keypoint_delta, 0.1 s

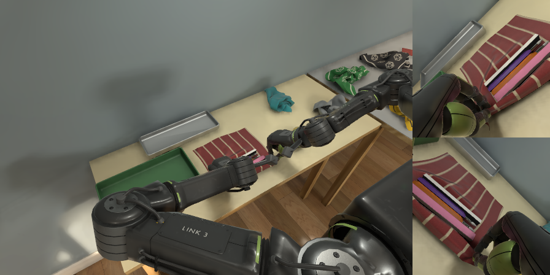R 227 692 539, 1 100 -1, -61 2 79, 0, tips 15 42 123, 16 55 125, 7 45 63, -10 43 56, -22 42 51. L 51 690 439, 1 100 -2, 37 -2 -93, 0, tips 20 -49 122, 24 -60 127, 5 -45 121, -11 -43 56, -22 -41 51. Base. Camera 1515, -2 74 68, 100 2 0

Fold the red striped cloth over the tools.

R498494506503499496503500496t502513495i503488495m500500500r500500500l500500500 L497494505502499496502500496t497491496i497514495m500500500r500500500l501500500 B500500500
